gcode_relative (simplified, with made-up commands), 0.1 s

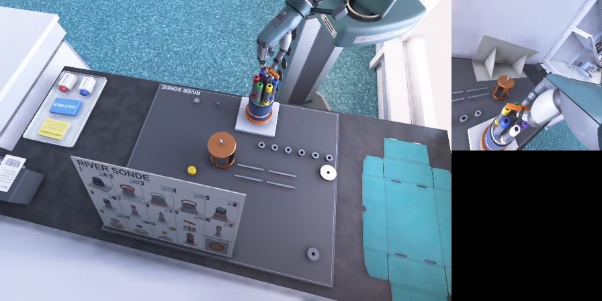R 242 -400 273, 21 -5 -98, 13 -99 8, 3, tips 15 34 124, 16 58 125, 7 45 62. Base. Camera 621 -610 732, -35 7 -93, 25 97 -2

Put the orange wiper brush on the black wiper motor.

G91 G1 X0.0 Y0.0 Z0.0 A0.0 B0.0 C0.0 S0.0
